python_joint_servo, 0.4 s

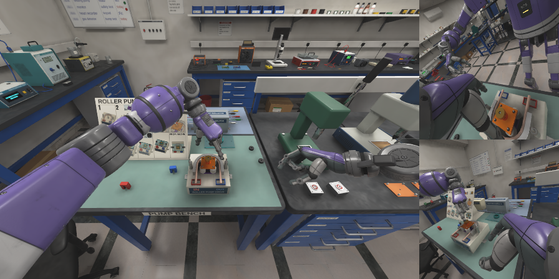R joints 4 81 0 115 122 -40 0, 386 -237 185, -19 68 -71, 96 27 0, 26, tips 15 18 124, 15 75 125, 6 44 74, -10 40 66. L joints 89 12 -62 57 100 -97 -85, 502 2 170, 0 -2 -100, 63 78 -1, 72, tips 15 12 123, 16 -106 123, 6 -43 75, -10 -40 66. Torso joints 495. Base. Head 0 41. Camera 134 0 546, 75 0 -66, 0 -100 0
right.servo_j([0.065, 1.416, -0.005, 2.003, 2.126, -0.701, 0.004])
right.gripper.move(0.026)
right.move_thumb(0.015, 0.018, 0.124)
right.move_index(0.015, 0.075, 0.125)
right.move_middle(0.006, 0.044, 0.074)
right.move_ring(-0.010, 0.040, 0.066)
left.servo_j([1.550, 0.215, -1.079, 0.999, 1.739, -1.696, -1.489])
left.gripper.move(0.072)
left.move_thumb(0.015, 0.012, 0.123)
left.move_index(0.016, -0.106, 0.123)
left.move_middle(0.006, -0.043, 0.075)
left.move_ring(-0.010, -0.040, 0.066)
torso.move(0.495)
base.move(0.000, 0.000, 0.000)
head.move(0.001, 0.722)

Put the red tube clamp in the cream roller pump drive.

right.servo_j([0.066, 1.417, -0.007, 2.004, 2.125, -0.699, 0.007])
right.move_index(0.015, 0.074, 0.125)
left.servo_j([1.522, 0.266, -1.058, 1.043, 1.750, -1.678, -1.434])
left.gripper.move(0.062)
left.move_thumb(0.015, 0.005, 0.125)
left.move_index(0.015, -0.092, 0.125)
left.move_middle(0.006, -0.043, 0.074)
